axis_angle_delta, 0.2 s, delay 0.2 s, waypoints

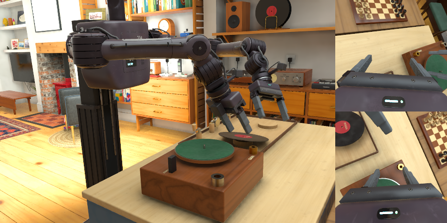R 630 -151 921, 34 32 -89, 88 -45 17, 66. L 702 -2 931, 42 -47 -78, -48 -84 25, 110. Base. Camera 904 -1000 1202, -51 82 -24, 85 52 -5

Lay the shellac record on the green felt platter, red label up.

right position: -1.3 2.1 -1.0; rotation: 0.16 0.97 0.17 0.8; gripper: 7.3
left position: -2.2 2.6 -1.2; rotation: 0.48 0.21 -0.85 5.4
base: 0.0 0.0 0.0
